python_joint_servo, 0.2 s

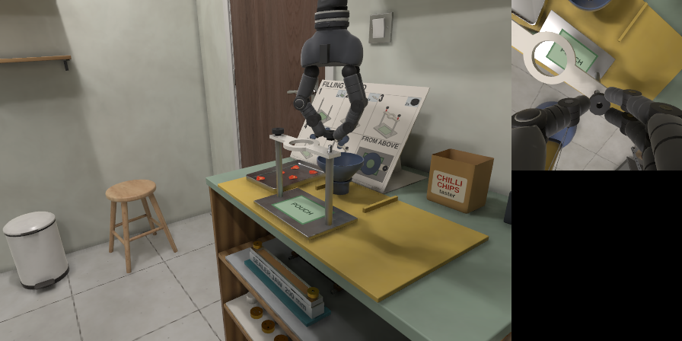R joints 120 37 -131 93 -67 23 -138, 836 -322 233, -1 0 -100, 18 -98 0, 18, tips 0 -20 176, 15 19 178, -15 22 178. Torso joints 726. Base. Camera 232 -606 386, 74 58 -34, 60 -80 -5
arm.servo_j([2.101, 0.637, -2.284, 1.627, -1.176, 0.394, -2.402])
arm.gripper.move(0.018)
arm.move_thumb(0.000, -0.020, 0.176)
arm.move_index(0.015, 0.019, 0.178)
arm.move_middle(-0.015, 0.022, 0.178)
torso.move(0.726)
base.move(0.000, 0.000, 0.000)

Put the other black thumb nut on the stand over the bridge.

arm.servo_j([2.094, 0.640, -2.278, 1.624, -1.176, 0.393, -2.423])
arm.gripper.move(0.003)
arm.move_thumb(0.000, -0.010, 0.172)
arm.move_index(0.015, 0.010, 0.175)
arm.move_middle(-0.015, 0.012, 0.175)
base.move(0.000, 0.000, 0.001)
